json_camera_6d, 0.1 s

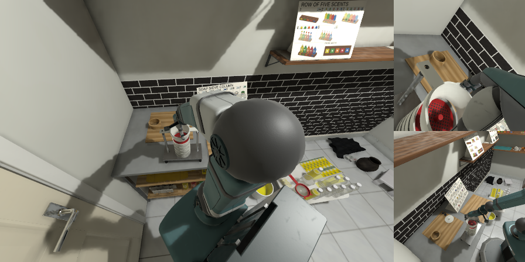R -93 -7 712, 0 66 75, -36 -70 62, 96, tips 14 -14 122, 22 108 123, 4 106 125. Base. Head -39 49. Camera 1598, 0 -66 -75
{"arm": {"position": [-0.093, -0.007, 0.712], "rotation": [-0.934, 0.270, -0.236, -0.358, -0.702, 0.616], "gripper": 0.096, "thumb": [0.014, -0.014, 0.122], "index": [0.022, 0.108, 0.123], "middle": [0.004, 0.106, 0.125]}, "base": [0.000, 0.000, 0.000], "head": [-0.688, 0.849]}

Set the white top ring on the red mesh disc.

{"arm": {"position": [-0.093, -0.007, 0.713], "rotation": [-0.937, 0.262, -0.233, -0.350, -0.699, 0.624], "gripper": 0.091, "thumb": [0.014, 0.002, 0.126], "index": [0.021, 0.097, 0.127], "middle": [0.004, 0.100, 0.126]}, "base": [0.000, 0.000, 0.001], "head": [-0.687, 0.849]}
